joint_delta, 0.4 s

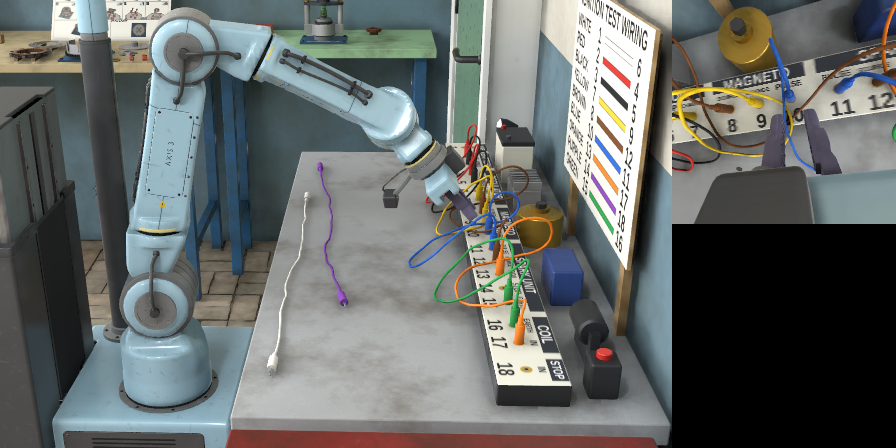R joints -5 5 3 114 -22 25 14, 556 53 73, 66 0 -75, 0 -100 0, 21. Torso joints 276. Base. Camera 412 -1302 597, -5 92 -38, 100 4 -1

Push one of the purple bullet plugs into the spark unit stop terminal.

R503452513456494681312500 B500500500
